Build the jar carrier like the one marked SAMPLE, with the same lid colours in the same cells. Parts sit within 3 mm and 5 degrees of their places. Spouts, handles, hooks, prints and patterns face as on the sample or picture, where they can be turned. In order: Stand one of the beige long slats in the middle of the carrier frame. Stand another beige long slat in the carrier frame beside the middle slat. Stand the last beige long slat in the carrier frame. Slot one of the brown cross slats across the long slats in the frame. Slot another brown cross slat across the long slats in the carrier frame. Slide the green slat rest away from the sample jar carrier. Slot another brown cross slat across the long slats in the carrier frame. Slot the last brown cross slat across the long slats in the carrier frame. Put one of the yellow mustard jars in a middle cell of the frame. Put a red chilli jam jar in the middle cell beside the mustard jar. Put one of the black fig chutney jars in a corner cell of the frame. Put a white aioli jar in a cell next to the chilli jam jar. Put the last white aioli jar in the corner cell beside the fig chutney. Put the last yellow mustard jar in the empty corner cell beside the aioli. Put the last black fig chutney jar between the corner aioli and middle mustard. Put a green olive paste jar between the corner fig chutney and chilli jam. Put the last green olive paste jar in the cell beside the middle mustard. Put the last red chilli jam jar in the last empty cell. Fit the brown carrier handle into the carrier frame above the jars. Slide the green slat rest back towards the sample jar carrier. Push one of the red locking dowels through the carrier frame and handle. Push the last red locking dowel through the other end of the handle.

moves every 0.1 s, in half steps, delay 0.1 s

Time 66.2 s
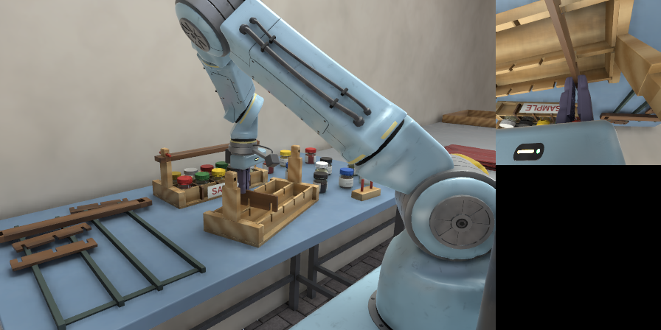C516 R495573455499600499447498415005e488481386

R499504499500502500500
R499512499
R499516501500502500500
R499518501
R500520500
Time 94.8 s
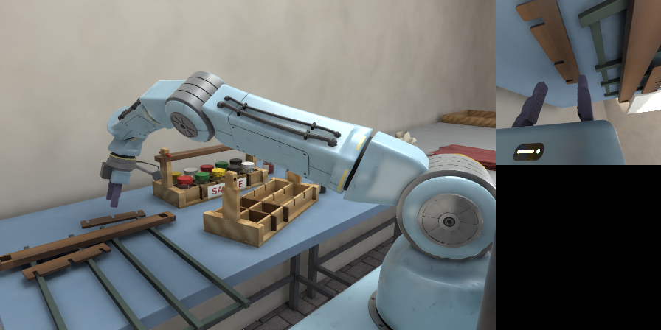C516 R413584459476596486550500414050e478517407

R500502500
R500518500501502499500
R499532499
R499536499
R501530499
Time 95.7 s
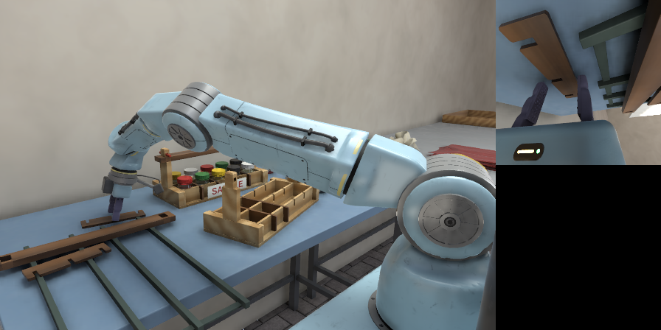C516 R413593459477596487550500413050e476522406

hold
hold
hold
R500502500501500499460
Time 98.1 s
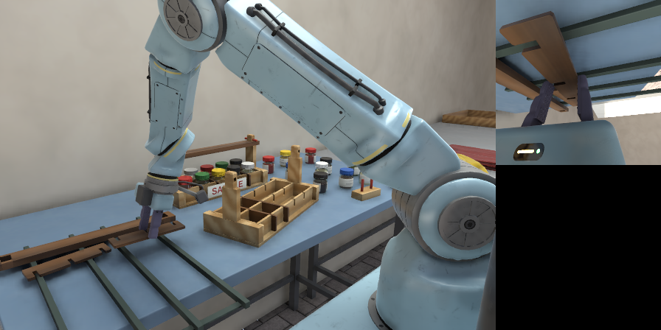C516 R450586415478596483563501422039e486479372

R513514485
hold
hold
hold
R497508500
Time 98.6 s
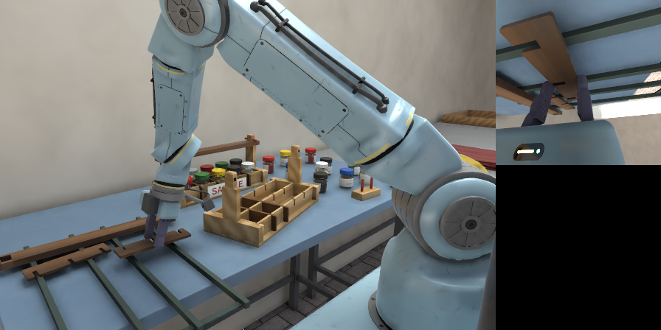C516 R452587413479596483563500423039e486479372

R497516500
R500516500500500497500
R500514500
R500512500
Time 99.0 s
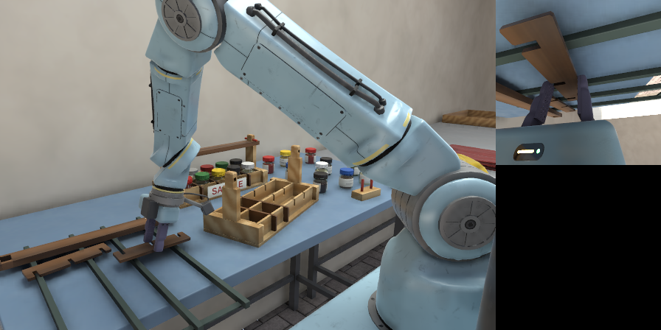C516 R452590413480596483563500423039e484482372

R499510501
R500506500
hold
hold
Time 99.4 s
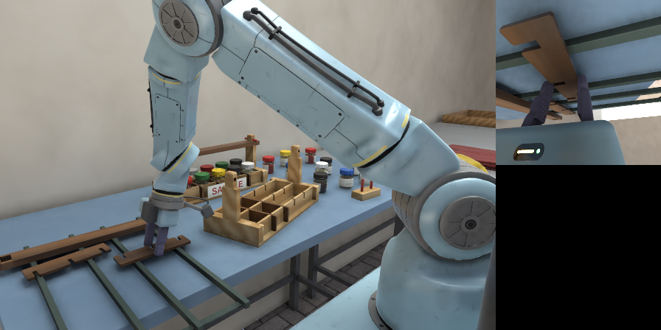C516 R451592413480596483563500423039e483482372

R500500500500500500500
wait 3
R500500500500500500510
hold
hold
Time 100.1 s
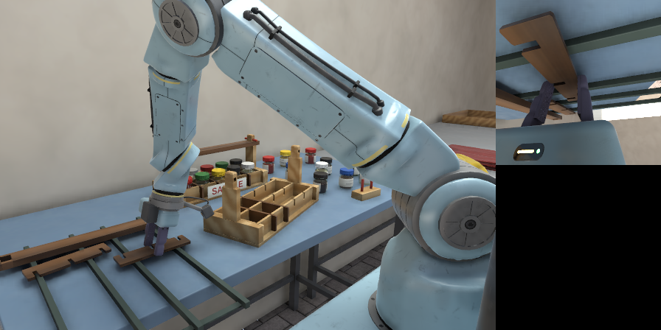C516 R451592413479596484563500423042e483482372

hold
hold
R503500497
R505494493
R503478494
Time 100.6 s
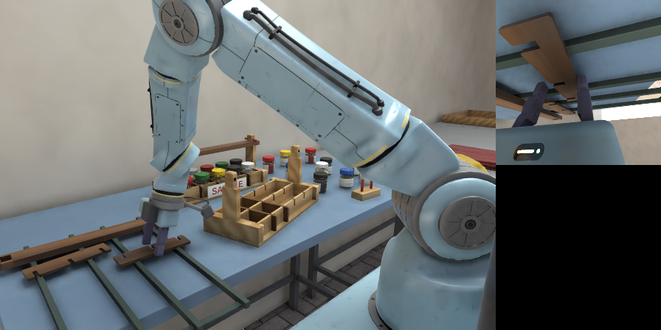C516 R452592413479596484563500423049e483482372

R501470499503500500500
R500478497508500503500
R499488493518502508490
R499496490535504514500
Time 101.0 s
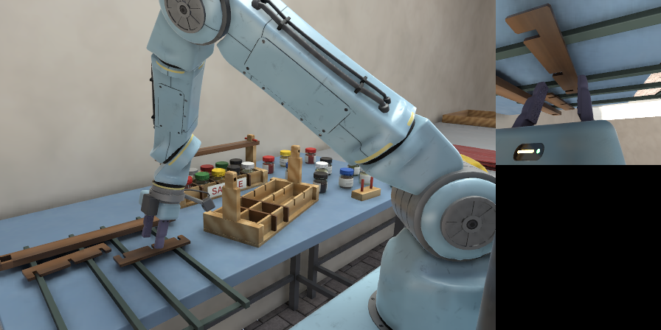C516 R452587412478597486563503423049e486478369

R501500486542504516482
R505502488536504513500e511486452
R505502493531506510500e500500449
R503502492528504510500e485518427
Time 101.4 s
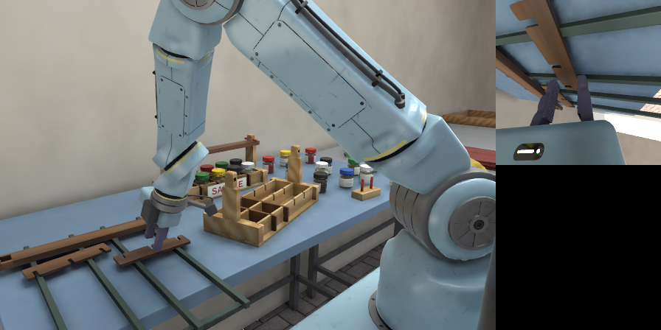C516 R452587410468594512559530425030e489474360

R502502490528504510500e474538402
R500500492531504510500e470556384
R500498492533504510500
R500498492531504510497
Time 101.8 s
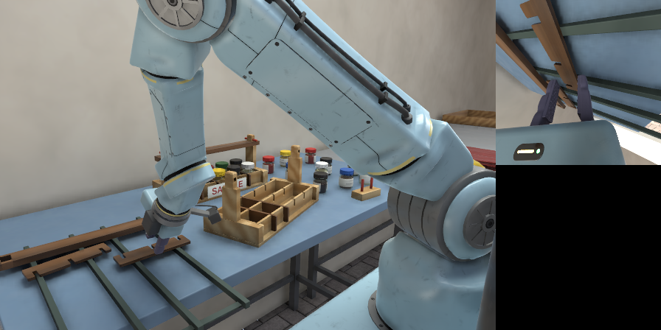C516 R453587408462586533553550432030e485481340

R500498494524504508500
R500498497512502505500
hold
R500502500501500501500
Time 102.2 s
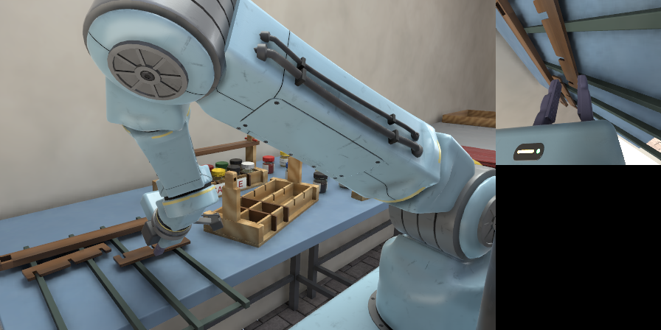C516 R453586406458577548549564441027e483493322

hold
hold
hold
R491514511499502499500
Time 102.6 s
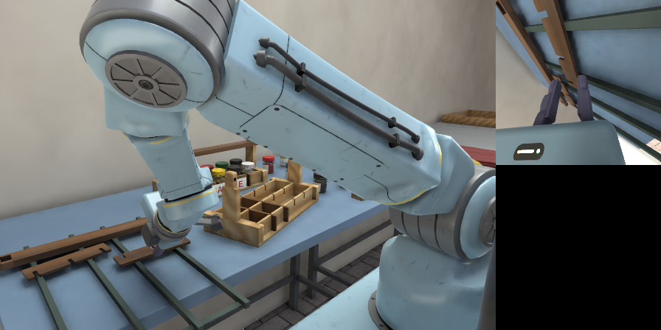C516 R453587406457576549548565441027e482494321

R483528520
R480532523
R484526518
R487516515
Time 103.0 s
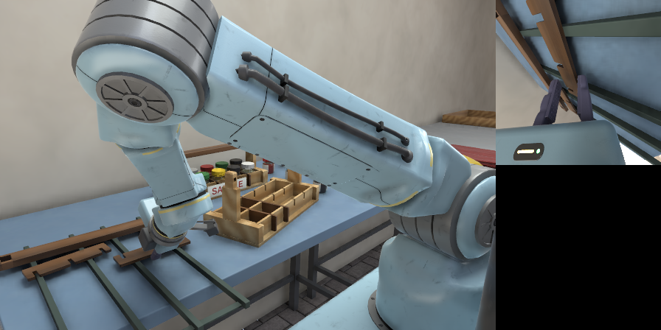C516 R450591410458577549548564440027e478498325

R489510512
R492506510
R495506507
hold
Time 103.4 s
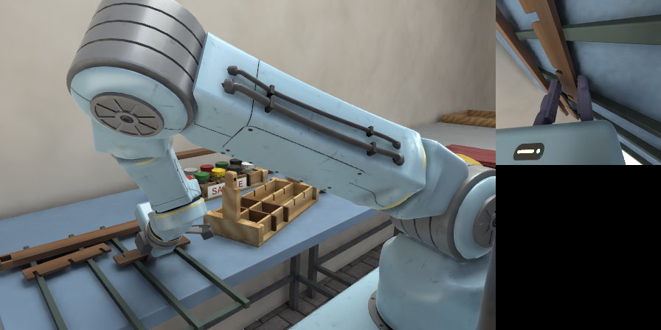C516 R448594413458577549548564440027e476501327

R499504501
R499504501500500500473
hold
hold
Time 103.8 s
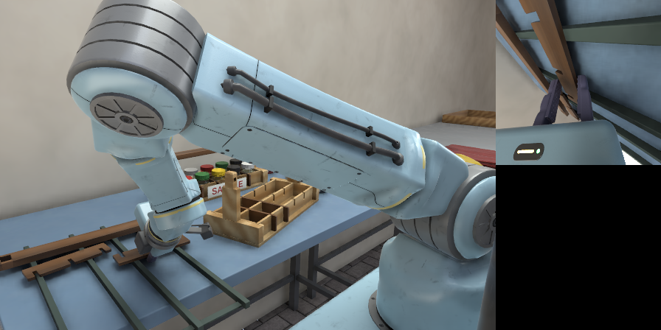C516 R448594413458577549548564440025e476501328

hold
hold
hold
hold
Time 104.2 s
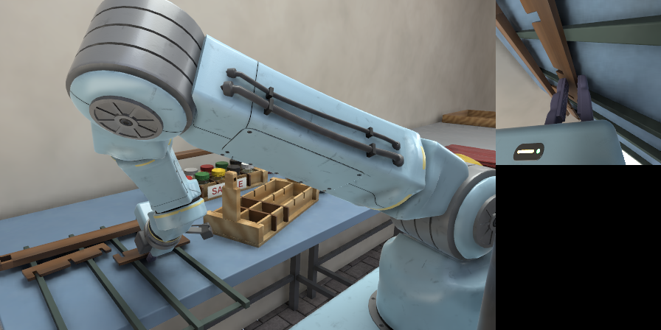C516 R448594413458576549548565441015e476501327

R499498501
R497490503
R497484506
R495484507
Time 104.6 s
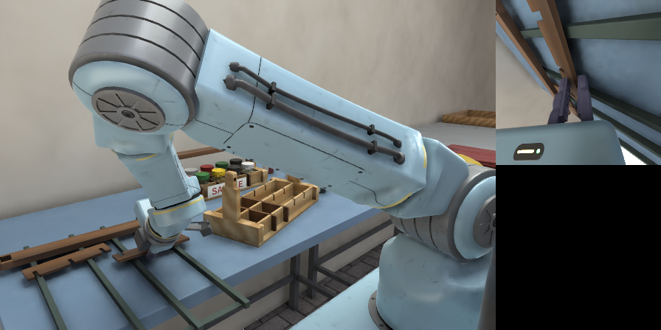C516 R447592413458576549548565441011e476500328

R494484508
R494484508e507482510
R494486508
R493486507
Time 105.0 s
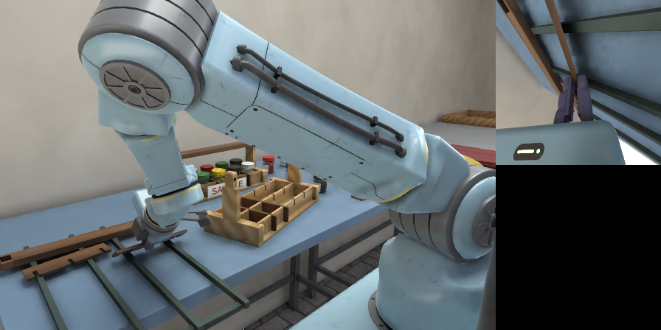C516 R446587415458576549548565441006e478495330

R496486504
R499488501
R500492500
hold
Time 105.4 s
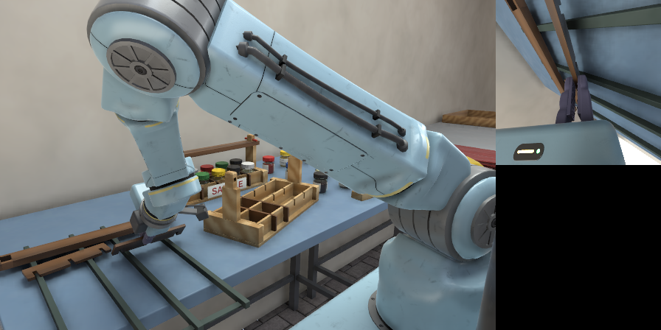C516 R445585416458577549548564440005e480492332

hold
hold
Re496514487
Re493526477
Re490532471
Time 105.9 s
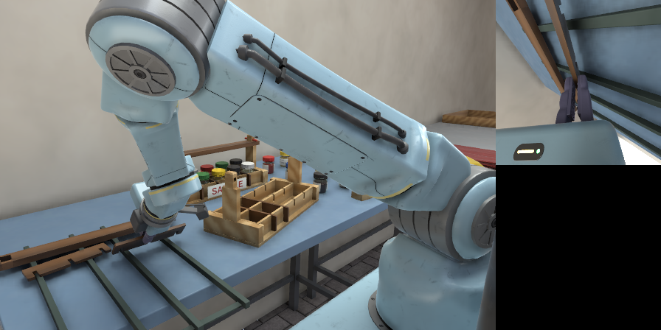C516 R445585416458577549548564440005e479494330

Re490536468
R500492500e496526474
R500470500e512488489
R500440500e531444504
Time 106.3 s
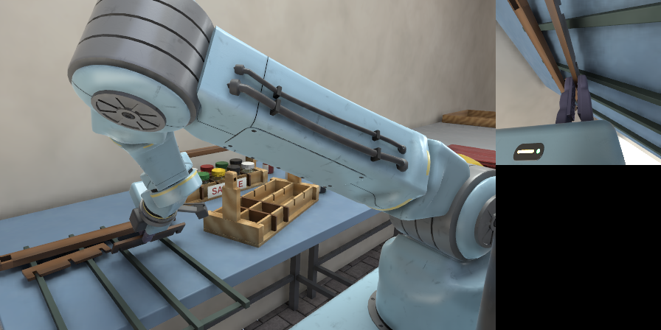C516 R445583416458577549548564440005e478499325

R500408500e553406514
R500392500e571390522
R503398503e574398528
R507412507502496496500e567420529
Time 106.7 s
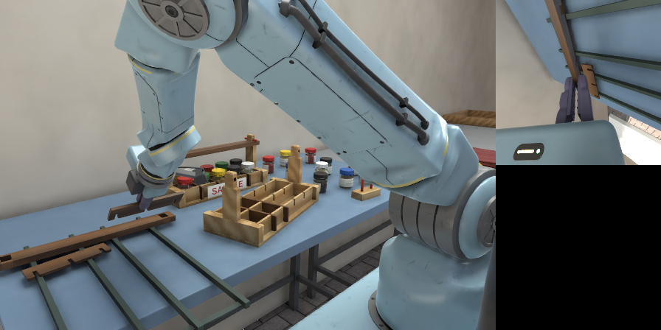C516 R446563416458577549548564440005e489481327

R526426525504482483500e554438532
R553438547504468472500e535456539
R573450563505458463500e526462549
R579462566503452459500e521468559
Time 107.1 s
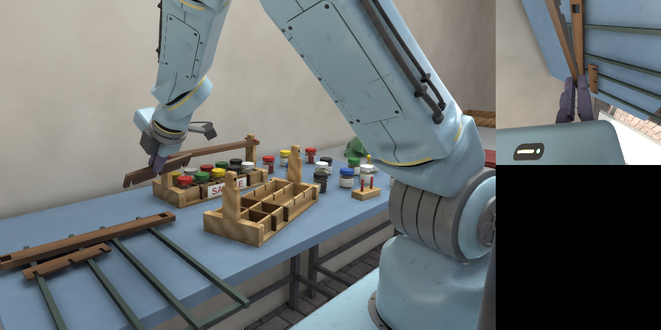C516 R454548423462581544566557451005e500467335

R580472568502450460500e518474567
R581478569500448465500e518478570
R581480569499446466500
R580484568499446466500
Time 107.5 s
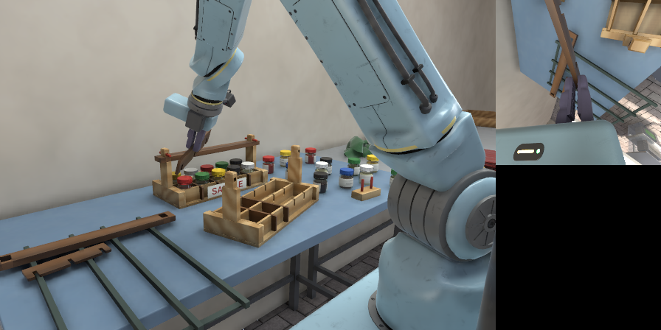C516 R471542438472590533592535485005e505461349

R580488568497446467500
R581490569494444470500
R580494568493444474500
R580498568491444475500
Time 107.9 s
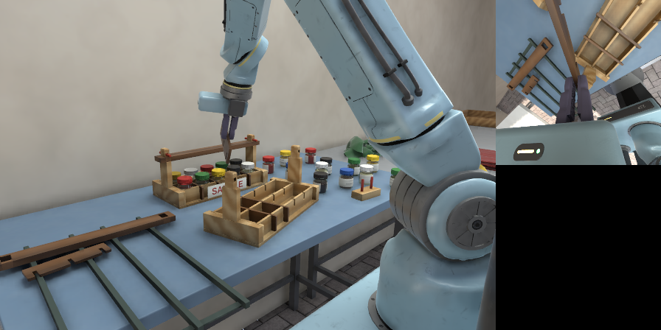C516 R489539454482596521596512525005e508459366

R579502566490444477500
R581506569490442477500
R579514566488442481500
R576522563488444484500
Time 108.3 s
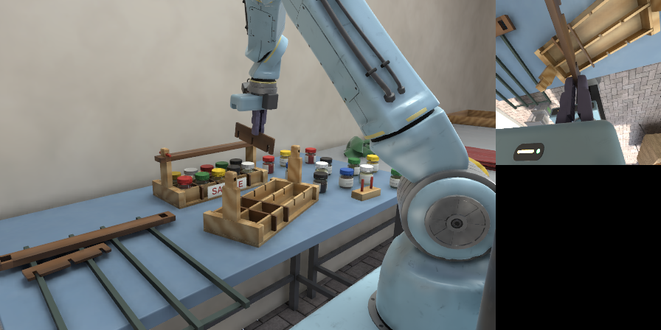C516 R507540468493599508577500564005e510461385

R563540551489456488500
R541556533492470491500
R520570517496484496500
R507582507
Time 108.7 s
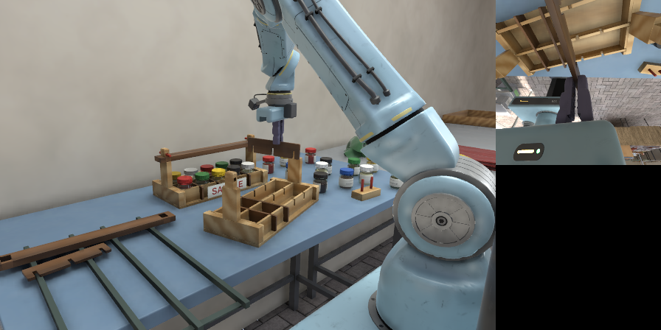C516 R519552479500600500554500584005e511470404

R500586500e472538525
R499584499
R500568497
R501550499500500500500
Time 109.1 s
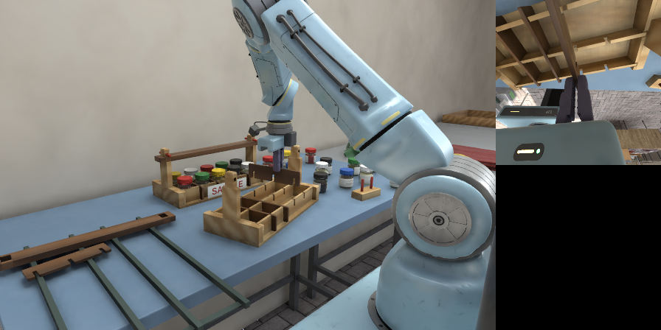C516 R519568479500600500554500584005e506476409

R500526500
hold
hold
hold
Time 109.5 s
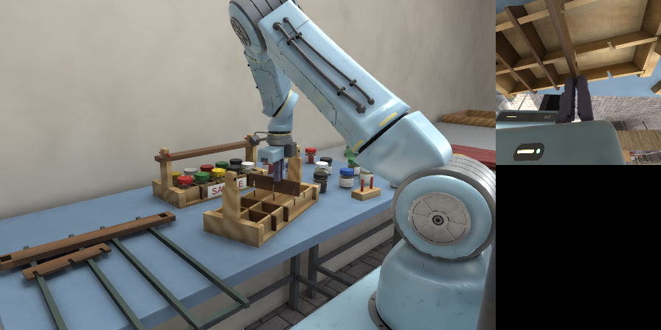C516 R519573479500600500554500584005e505479411

R499506499501500499500
R499514499503500497500
R497518500
R500518500
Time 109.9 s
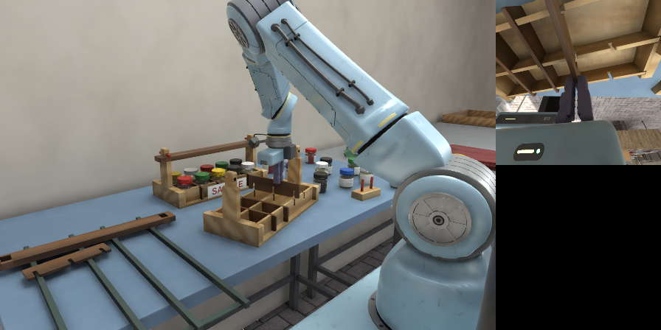C516 R518575478502600501554498584005e504480411

R500520500
R500522500499500501500
R500526500
R501528499499500501500
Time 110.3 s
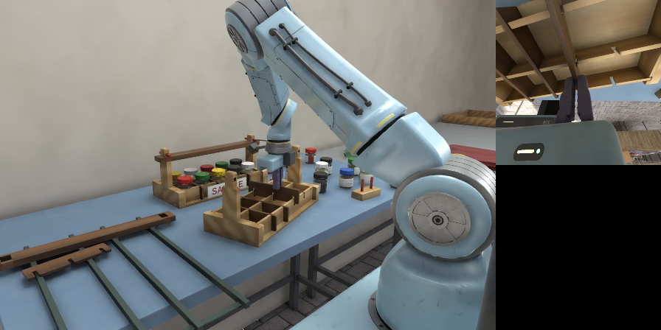C516 R518580478501600501554499584005e503482413

R500528500
R500524500
R500520500
R500516500
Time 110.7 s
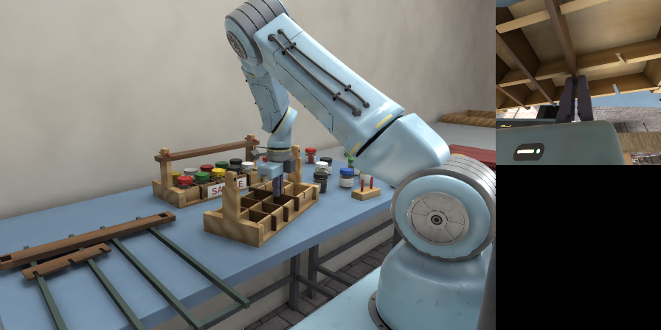C516 R518584478500600500554500584005e503484415

R500512500
R500510500
hold
hold
R500504500
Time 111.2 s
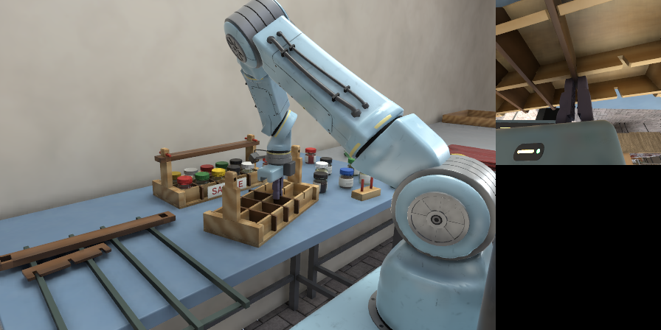C516 R518585478500600500554500584005e503485416

R500502500500498500510
R500502500500498500507
hold
hold
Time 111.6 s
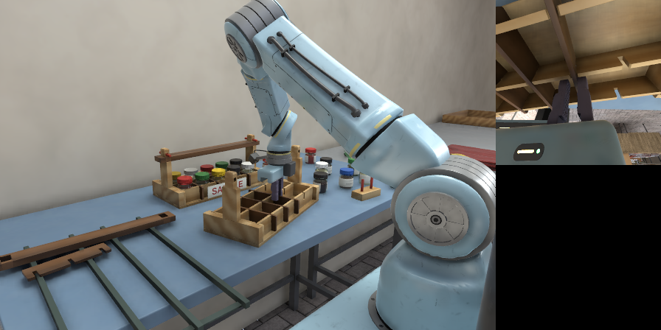C516 R518586478500600500554500584013e503485416

hold
R501498501
R501494501
R501480501500502500500
R494462497500504500500
R471450480500514500500
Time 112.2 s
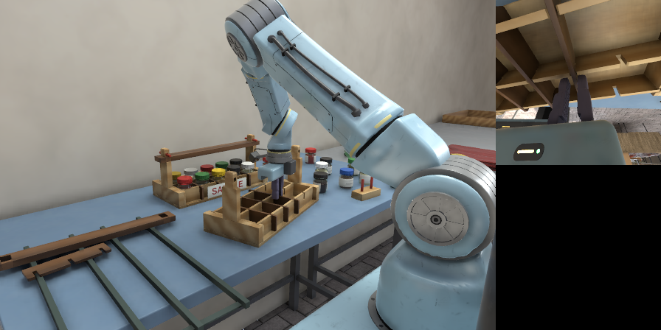C516 R519583479500600500554500584013e503483414

R447448462500526500505
R421458445500536500500
R410470436500544500511
R400478428500548500500
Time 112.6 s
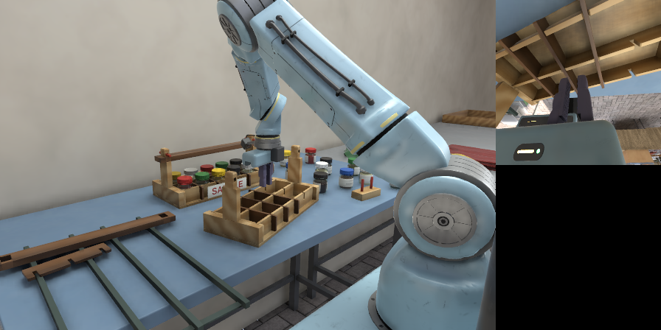C516 R505573469500600500571500570013e497478399

R400484428500548500517
R397488428500550500500
R400492428500550500508
R402496430500548500500
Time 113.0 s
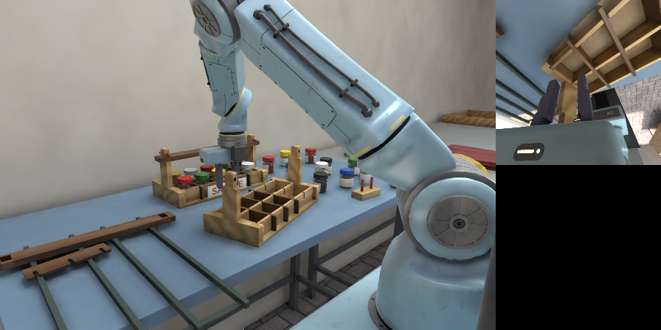C516 R483569453500600500592500539032e490477382

R400500428500548500506
R397500428500550500500
R397502428500550503506e469526436
R402506430500548503500
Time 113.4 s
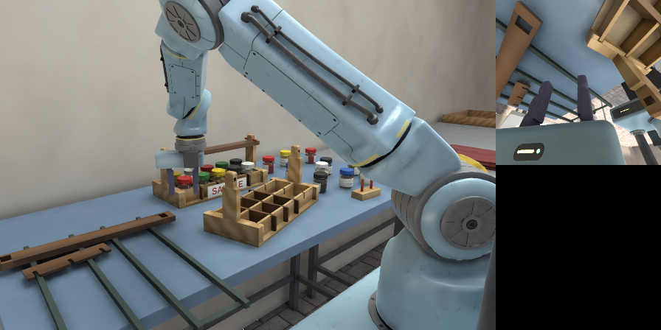C516 R461569437500600499600500504043e483482367

R399508427500550500503
R399510427500550500500
R400516428500550500500
R400520428499550501500
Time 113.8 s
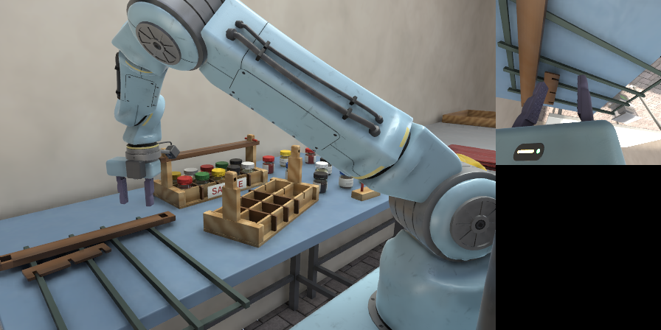C516 R442570423500600499596500472049e479487359

R404524433499548501500
R412530439500544500500
R425538447500538500500
R448538463499526501500
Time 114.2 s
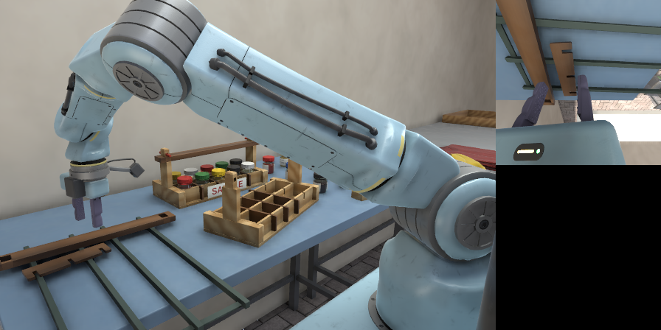C516 R421576408500600499580500440049e473497352

R474534480499514501500
R490520492
hold
hold
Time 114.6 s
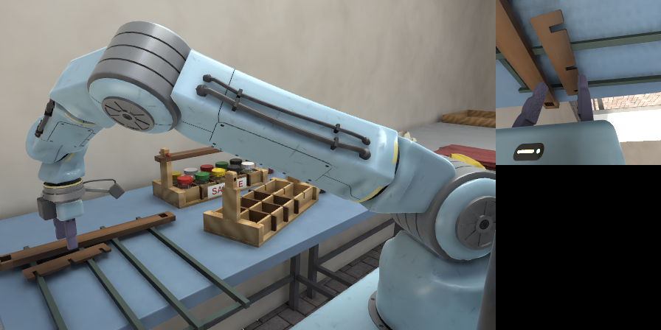C516 R414583403499600498571499430049e470504351

hold
R500518500503500500500
R500534500
R499538499
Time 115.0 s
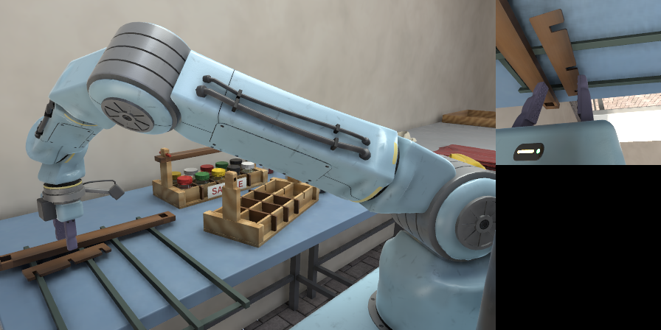C516 R414585403499600499571500430049e469506351

R500532500
R500528500
R500522500
R497514503
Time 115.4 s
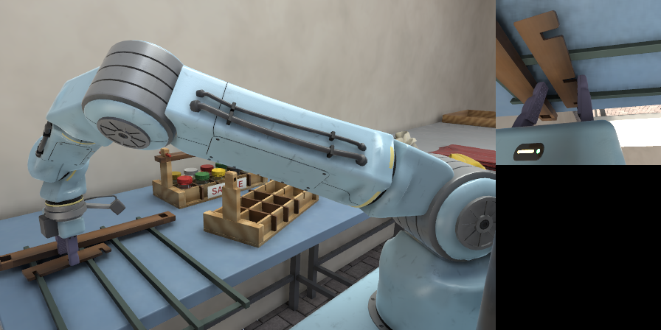C516 R414591403499600499571500430049e468509351

R496510504
hold
hold
hold
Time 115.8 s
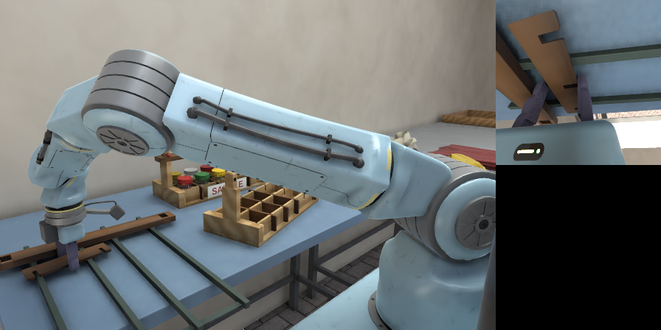C516 R413594403499600500571500430049e467511351

R499500501500500500460
R499500501500500500460
R500500500500500500460
R500500500500500500490
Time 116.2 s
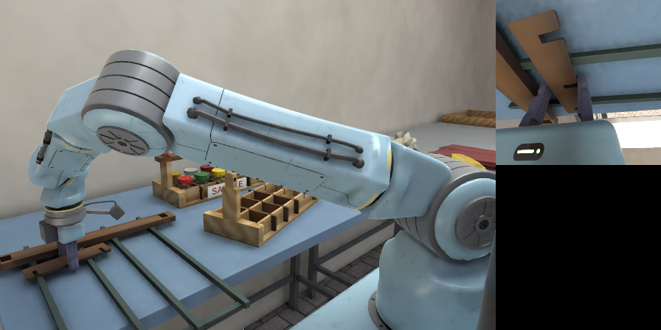C516 R413594403499600500571500430040e467511352

R500500500500500500490
R500500500500500500490
R500492500
R500476500
